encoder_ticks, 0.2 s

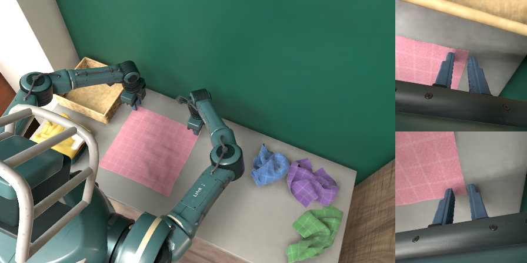R joints 85 17 -110 58 -83 70 -51, 577 -135 803, 0 -1 -100, 100 2 0, 23. L joints 81 18 -101 59 90 -74 -48, 578 134 805, 0 0 -100, 100 1 0, 23. Torso joints 370. Base. Camera -15 -329 1911, 46 15 -88, 39 -92 5
3020,2243,795,2713,1109,2841,1473,23,2974,2258,896,2716,3072,1210,1497,23,370,0,0,2048

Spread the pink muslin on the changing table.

3009,2240,793,2706,1105,2832,1472,23,2962,2258,894,2714,3066,1221,1497,23,370,0,0,2048
